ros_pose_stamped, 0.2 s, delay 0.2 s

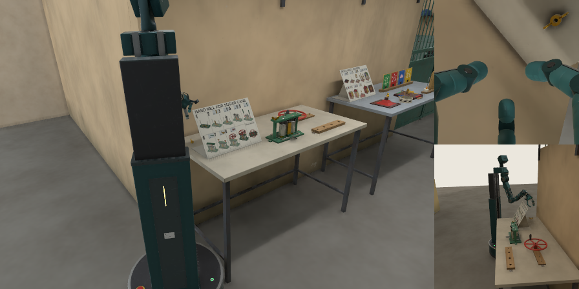R 555 -136 200, 48 -14 -87, -52 75 -41, 44, tips 0 -31 153, 26 15 152, -26 15 153. Base. Camera -1256 -80 797, 90 -13 -41, -15 -99 -3
pose: {position: {x: 0.5545, y: -0.1363, z: 0.2000}, orientation: {x: -0.319, y: 0.912, z: -0.150, w: 0.211}}
gripper: {position: 0.0443}
thumb: {thumb_x: 0.0000, thumb_y: -0.0308, thumb_z: 0.1528}
index: {index_x: 0.0263, index_y: 0.0152, index_z: 0.1523}
middle: {middle_x: -0.0261, middle_y: 0.0151, middle_z: 0.1527}
base: {forward: 0.0000, left: 0.0000, turn_left: 0.000}

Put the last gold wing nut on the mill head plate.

pose: {position: {x: 0.5544, y: -0.1348, z: 0.2003}, orientation: {x: -0.319, y: 0.912, z: -0.151, w: 0.211}}
gripper: {position: 0.0448}
thumb: {thumb_x: 0.0000, thumb_y: -0.0300, thumb_z: 0.1526}
index: {index_x: 0.0268, index_y: 0.0150, index_z: 0.1523}
middle: {middle_x: -0.0263, middle_y: 0.0153, middle_z: 0.1528}
base: {forward: 0.0121, left: -0.0002, turn_left: -0.033}
